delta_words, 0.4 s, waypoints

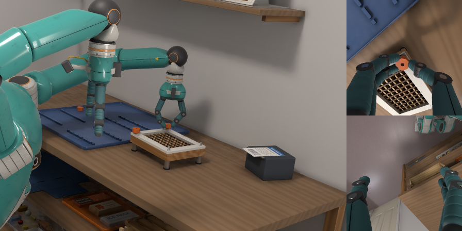R -133 367 1246, 0 100 0, -20 0 98, 126, tips 0 -75 146, 12 74 147, -12 74 147. L 46 553 1924, -1 100 0, 100 1 5, 14, tips 0 15 144, 12 -15 146, -12 -17 146. Base. Camera 637, 3 26 96, 99 -11 0

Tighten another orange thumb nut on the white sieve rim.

R right 0 L near 4 cw 50 close 14t500470482i500524489m500525488 B499500500
